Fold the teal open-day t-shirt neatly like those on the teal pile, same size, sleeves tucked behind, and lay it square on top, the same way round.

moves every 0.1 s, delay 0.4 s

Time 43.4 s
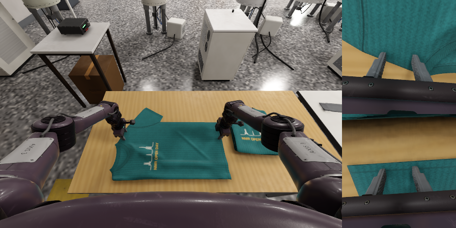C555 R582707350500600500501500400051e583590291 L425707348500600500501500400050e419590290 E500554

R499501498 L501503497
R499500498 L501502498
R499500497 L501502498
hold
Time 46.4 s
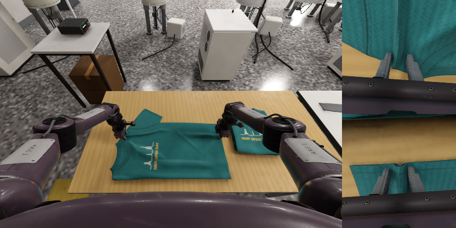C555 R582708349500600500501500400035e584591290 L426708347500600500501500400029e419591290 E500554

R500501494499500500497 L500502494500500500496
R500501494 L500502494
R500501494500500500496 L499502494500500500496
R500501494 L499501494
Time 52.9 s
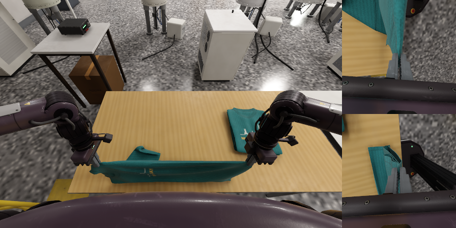C555 R583645286500597474500474403004e630551256 L427645285500596474502474404003e376551259 E500554

L500500499
hold
hold
hold
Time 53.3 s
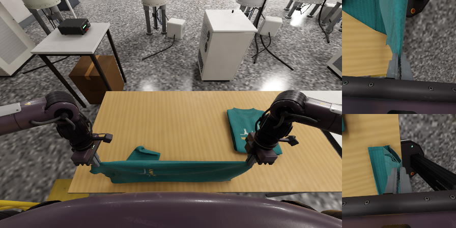C555 R583645286500597474500474403004e630551255 L427646285500596474502474404003e376551259 E500554

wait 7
R500502502 L500502502
R500504505 L499504505
R500506508 L499506508
R500508510 L500507510
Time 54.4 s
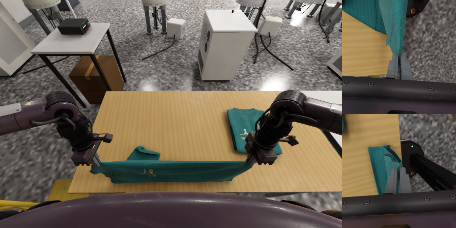C555 R583645286500597474500474403004e630551255 L427646285500596474502474404003e376551259 E500554

R500509512 L500509512
R500510512 L500511513
R500512513 L500513513
R500514514 L499514513
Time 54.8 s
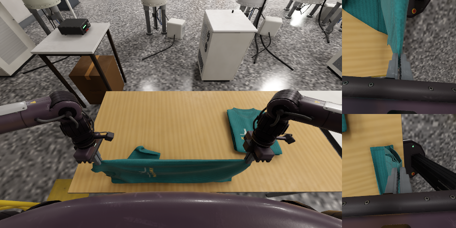C555 R583647289500597474500474403004e629551258 L427648288500596473502473404003e377551261 E500554

R500516514 L499515514
R500518514 L499517515
R500518515 L500519515
R500518515 L500519515
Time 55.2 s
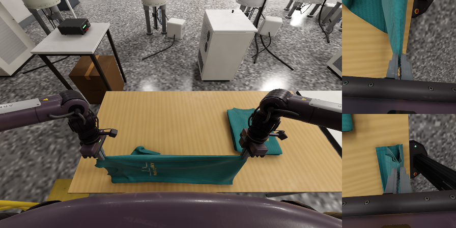C555 R583653295500596474500474404004e627552264 L427654294500596473501473404003e380552267 E500554

R500519515 L499518515
R500519515 L499518515e513506517
R500518515e485506519 L500518515e513506516
R500517514 L500517515e515508517
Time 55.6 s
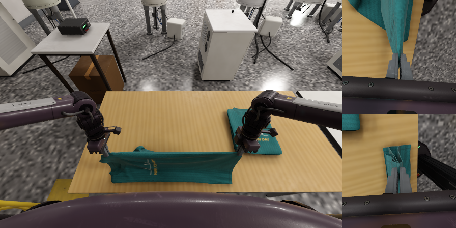C555 R583661302500596474501474404004e623555271 L427662301500596473502473404003e384555273 E500554

R500516514 L500517514
R500516513 L499517512
R500515512 L499515511
R500513510 L500513510
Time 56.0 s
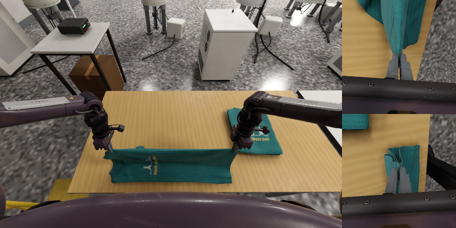C555 R583669309500596474500474404004e618558278 L426670308500596473502473404003e389558279 E500554

R500512509 L500512509
R499510508 L500510508
R500508506 L500508506
R500506504 L499507504
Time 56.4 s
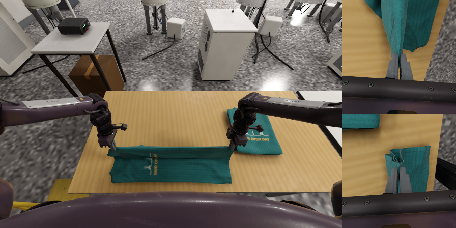C555 R583677315500596474501474404004e613561283 L426677314500596473502473404003e394562284 E500554

R500503501
hold
L500499499
hold
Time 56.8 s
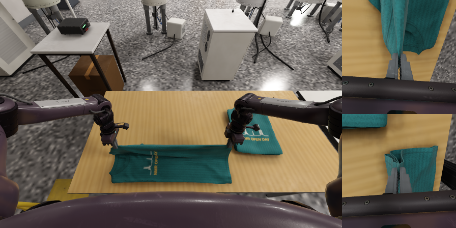C555 R583681319500597474500474403004e609564286 L426682318500596473501473404003e398565287 E500554

hold
hold
hold
hold
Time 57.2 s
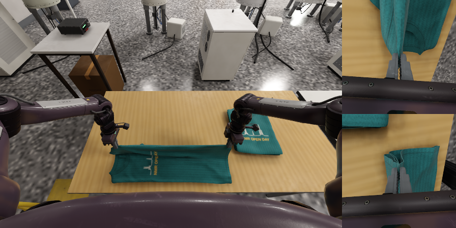C555 R583682319500597474501474403004e608565287 L426683318500596474502474404003e399566288 E500554

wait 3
R500503501 L499502501
R500506504 L499505503
R500508506 L500508505
R500510507 L500510506
R500512508 L500512508
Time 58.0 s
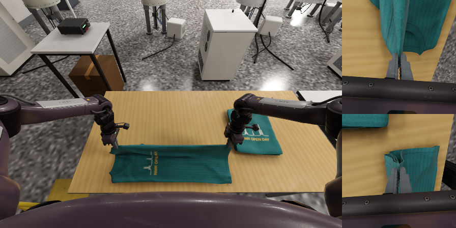C555 R583682319500597474501474403004e608565287 L426683318500596474502474404003e399566288 E500554

R499512510 L500513510
R500513511 L500513511
R500513513 L500513514
R500514514 L500514514
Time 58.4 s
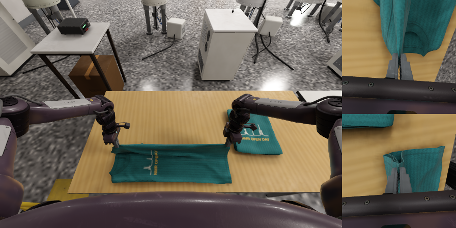C555 R583686322500597474500474403004e604568289 L426686321500596473502473404003e402568290 E500554

R500514515 L499514514
R500514513 L499514513
R500514512501500500500 L500514513502500500500
R500513511502500500500 L500513512
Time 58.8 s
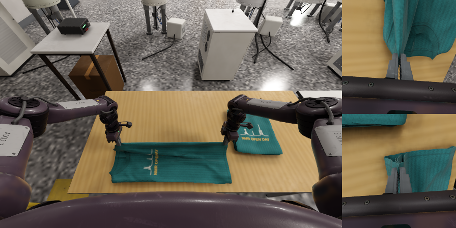C555 R583692328500596474500474404004e597573293 L426692327500596473502473404003e410573293 E500554

R500512510 L499512510502500501500
R501511507501500499500 L499511508
R500508507502500499500 L500509507
R499505507 L500506506502500500500
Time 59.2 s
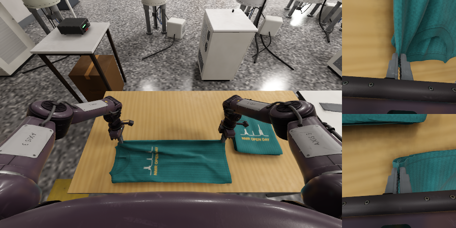C555 R583699334499597474501474403004e585581295 L426699333500597474502474403003e420580295 E500554

R499503504502500500500 L501503504
R499500501 L500500501
hold
hold
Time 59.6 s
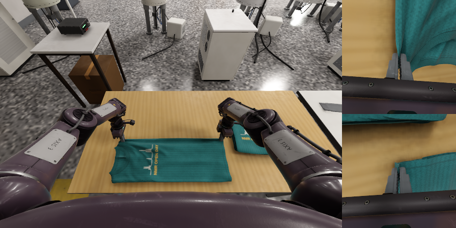C555 R583704340500597476500476403004e571590295 L426705338500597475502475403003e434590295 E500554

L499498496500501500500
hold
hold
hold
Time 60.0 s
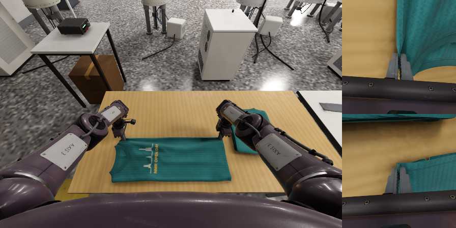C555 R582706342500597477500477403004e567593294 L426706341500597477502477403003e439593294 E500554

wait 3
R501497495501500500517 L500497496502499500517
R500496495502500500500e509493503 L500496497503499500500
R500496499504500500500e516489504 L499496499504500500500
R500496503506500500500e519490502 L500496503506501500500
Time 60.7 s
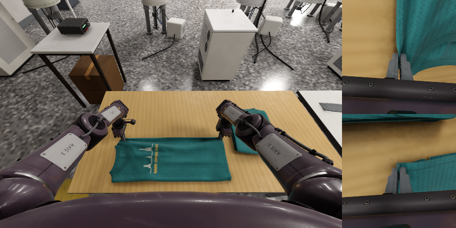C555 R582706342500597477500477403004e567593293 L426706340500597477501477403003e439593293 E500554

R500495506507500500500e521491500 L501495507507501500500
R499493509508500500519e522491498 L501493509508500500500
R500491512509500500500e519492498 L501491511509500500500
R500489511508500500527 L500489511508500500510
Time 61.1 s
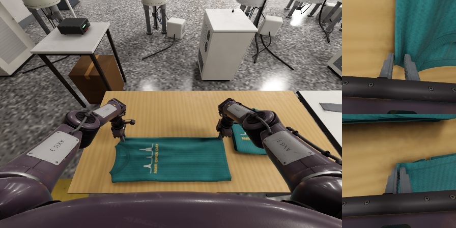C555 R583705343500598482500482402004e572590294 L425706341500598482502482402020e434590294 E500554

R500486507506500500500 L500486507506500500500
R500481504505500500516 L500481505505500500520
R500475499 L500476499
R500473493501500500510 L500473493501500500518
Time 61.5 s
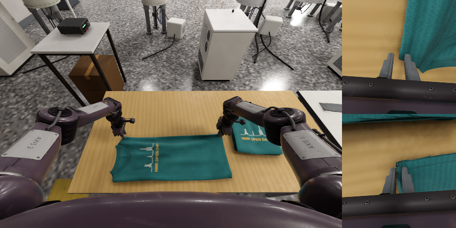C555 R583703348500600494501494400017e583585294 L426703347499600494501494400020e422585294 E500554

R499474487 L500474487
R500478484 L500478484
R500486489 L501486489
hold
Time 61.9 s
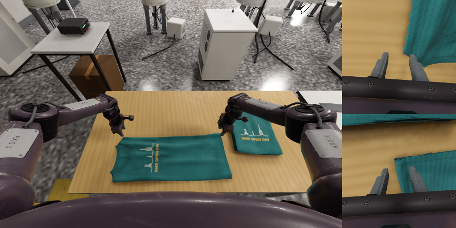C555 R582694349500600500501500400048e594579292 L426695348499600500501500400047e412578292 E500554

L500500499
hold
hold
hold
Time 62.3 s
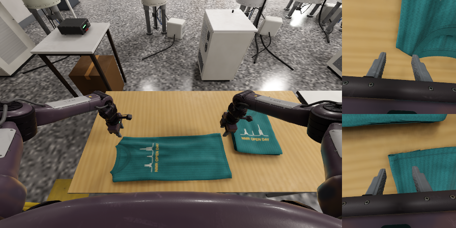C555 R582686345500600500501500400051e604573289 L426687344499600500501500400050e403572289 E500554

R500498497
hold
hold
hold
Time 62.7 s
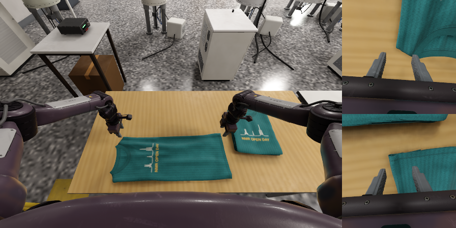C555 R582687345500600500501500400051e603573288 L426687344499600500501500400050e403572289 E500554

R494499498500497500505 L505499495500497500505
R489499497500493500510 L511499491500493500510
R486499497500491500500 L514499488500491500500
R484499497500491500500 L516499487500491500500
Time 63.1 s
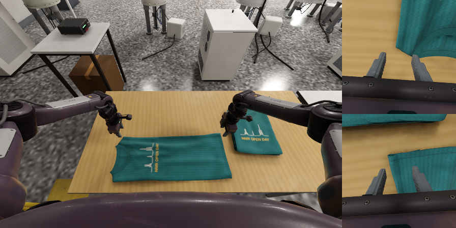C555 R582686345500600500501500400051e604572288 L426687344499600500501500400050e403572289 E500554

R481499497500490500500 L518500486500490500500
R480499497500489500500 L519500485500489500500
R480499497500488500500 L520499484500488500500
R478499496500487500500 L522500483500487500500
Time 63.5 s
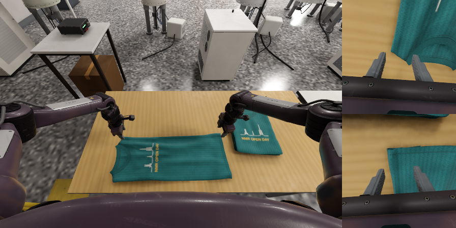C555 R578686344500600500511500401060e603572289 L431687340499600500511500401058e402573288 E500554

R477500496500487500500e486498509 L523501482500486500500
R475500496500486500500 L524500481500486500500
R474500497500485500500 L526500481500486499500
R474501496500485500500 L527501481500485500500
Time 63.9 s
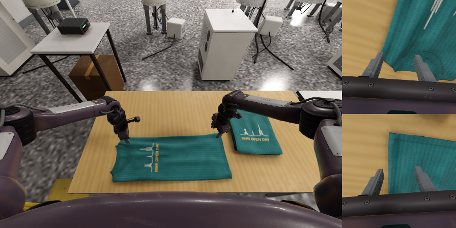C555 R569686344500600500528500404061e600572291 L439687334499600500529500404060e401575287 E500554

R473501496500484501500 L527502480500484500500
R472502496500484501500 L528502479500484500500
R472502496501484500500 L528503478500484500500
R472503496501483500500 L529504478500484500500
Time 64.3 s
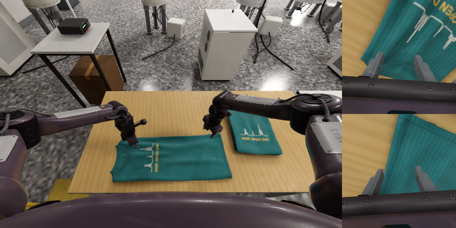C555 R558687343500600499549500413061e594572295 L450688327499600500549500413060e402578286 E500554

R472504496500483500500 L529504479500483500500e515512504
R471505496500484500500 L528505479500483500500e516512504
R471506496500484500500 L528506479500484500500
R472507496500484500500 L528507479500484500500
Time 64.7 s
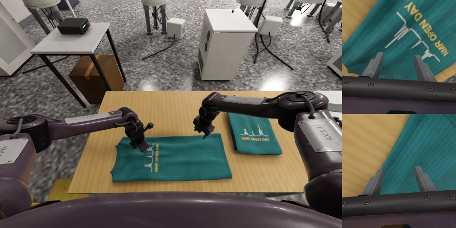C555 R545688341499600500569500428061e587573298 L463689317499600499569500428060e406583286 E500554

R473507496500484500500 L527508479500484500500
R474508496501485500500 L526509480501484500500
R475509496501485500500e471505502 L526510481501485500500
R475509496500486500500e469505501 L526510481500486500500
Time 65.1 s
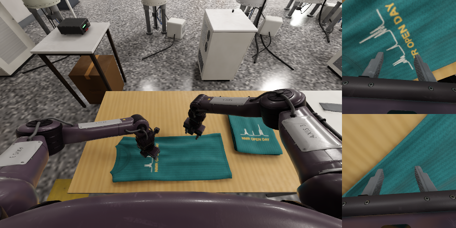C555 R533691340500600499585500447061e578574301 L476692309499600499585500448060e412589286 E500554

R476509497500487500500 L524510482500487500500
R478510497500487500500 L522510483500487500500
R479509497500487501500 L521510485500488500500
R481509497501488501500 L520509485500489500500
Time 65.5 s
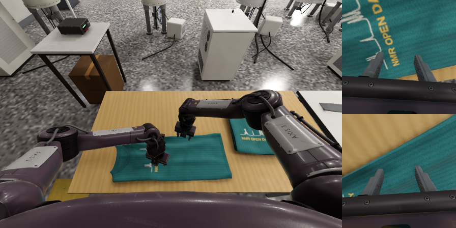C555 R521695339500600500595500469061e566576302 L487696300499600500595501469060e420597285 E500554

R483509497501490500500 L518509486501490500500
R484508497500491500500 L517508487501490500500e514507496
R485506498500492500500e479513490 L515507488500491500500
R488505497501493500500e484514491 L512506491500493500500
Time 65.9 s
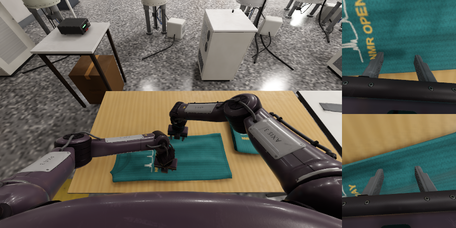C555 R511699338499600499599501488061e555579301 L497701294499600499599501488060e428603283 E500554

R494503497501496500500 L507503494500496500500
hold
R501499499500500500500 L500500499
L500500499
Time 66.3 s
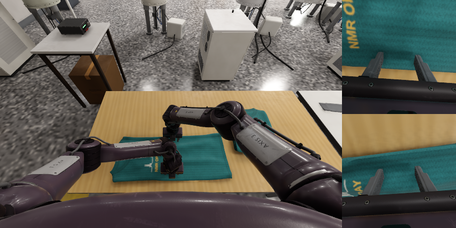C555 R504703338500600500600500502061e546584298 L504705289499600500600501503060e434607281 E500554

hold
hold
hold
R501499499
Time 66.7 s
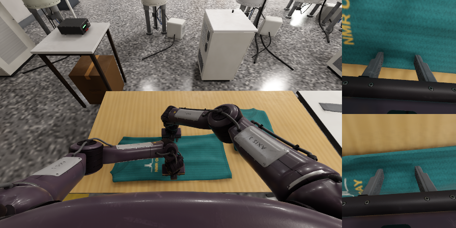C555 R503704337499600500600501504061e544586297 L505706288499600500600501505060e436608280 E500554

R502499499
hold
R501499499
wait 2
R500501498 L500501499
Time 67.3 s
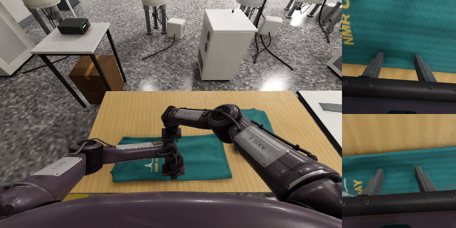C555 R503704337500600500600500504061e544586297 L505706288499600499600501505060e436608280 E500554

R500504498 L500503499
R501504498 L500503499
R501503499 L501502499
R501503498 L501503499
R501502498
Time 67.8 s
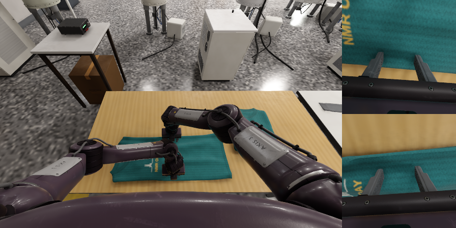C555 R503705338499600500600501504061e543586297 L505706288499600500600501505060e436608280 E500554

R501501498 L500501499
R500501499 L500501499
hold
R501500498 L500501499
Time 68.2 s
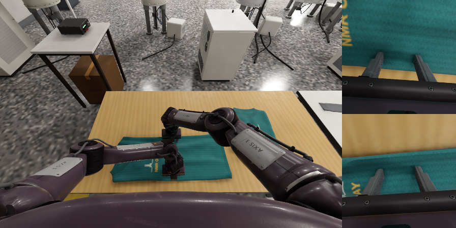C555 R503707338499600500600501504061e542588295 L505707288499600499600501505060e436609279 E500554

R501501498
L500501499
hold
R501500498
